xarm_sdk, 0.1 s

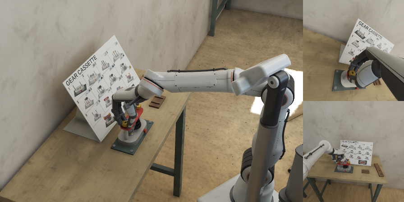R 502 304 130, 4 2 -100, 99 14 4, 16, tips 17 46 176, 34 81 177, 8 86 178, -15 61 80, -31 60 72. Base. Camera -622 948 1246, 65 -45 -62, -57 -82 -1
arm.set_servo_cartesian([501.6, 304.4, 130.3, 177.7, -0.9, 98.0])
arm.set_gripper_position(102)
arm.move_thumb(16.8, 45.7, 175.8)
arm.move_index(34.2, 80.6, 177.2)
arm.move_middle(8.2, 86.0, 178.1)
arm.move_ring(-14.6, 60.8, 79.5)
arm.move_little(-31.3, 59.6, 72.1)
base.move(0.0, 0.0, 0.0)

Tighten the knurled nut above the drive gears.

arm.set_servo_cartesian([502.5, 302.7, 129.4, 178.1, -0.4, 90.5])
arm.set_gripper_position(0)
arm.move_thumb(30.8, 72.7, 166.8)
arm.move_index(30.8, 69.3, 173.2)
arm.move_middle(7.7, 69.3, 170.4)
arm.move_ring(-14.2, 60.4, 79.7)
arm.move_little(-30.4, 58.8, 72.4)
